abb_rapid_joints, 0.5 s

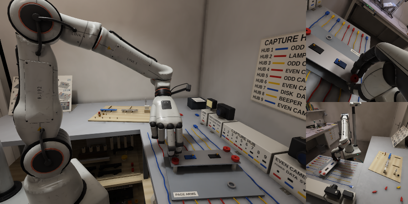R joints 15 0 118 -64 100 99, 391 -226 64, 2 -2 -100, -71 -71 0, 25, tips 21 43 177, 34 90 178, 8 90 177, -14 60 82, -31 58 75. Torso joints 333. Base. Camera -17 -500 380, 71 65 -27, 67 -74 0
MoveAbsJ [15.2,-0.4,117.6,-63.7,100.4,99.3], vmax, fine, tool0;
g_MoveTo 25.5;
Set_thumb [20.8,43.3,176.7];
Set_index [34.0,90.3,178.0];
Set_middle [8.4,89.8,177.5];
Set_ring [-13.9,59.7,82.1];
Set_little [-31.2,58.0,74.5];
Set_torso [332.8];
Set_base [0.0,0.0,0.0];

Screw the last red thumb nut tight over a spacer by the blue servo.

MoveAbsJ [15.8,3.6,113.1,-64.0,100.6,98.5], vmax, fine, tool0;
g_MoveTo 25.6;
Set_thumb [20.3,43.6,176.7];
Set_index [34.0,90.1,178.0];
Set_middle [8.4,90.1,177.5];
Set_ring [-13.8,57.2,92.8];
Set_little [-30.0,56.5,81.5];
Set_base [-0.1,0.1,0.0];
